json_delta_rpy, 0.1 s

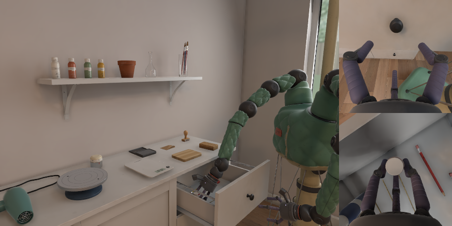R 649 87 42, 55 16 -82, 63 -72 29, 39. L 318 164 58, 68 -68 -29, -51 -72 48, 102. Camera 787 1218 726, 1 -99 -17, -100 -1 0

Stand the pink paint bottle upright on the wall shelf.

{"right": {"position": {"x": -1.1, "y": 0.0, "z": 1.0}, "rotation": {"roll": 0.2, "pitch": 0.0, "yaw": -0.3}, "grip": 0.29}}
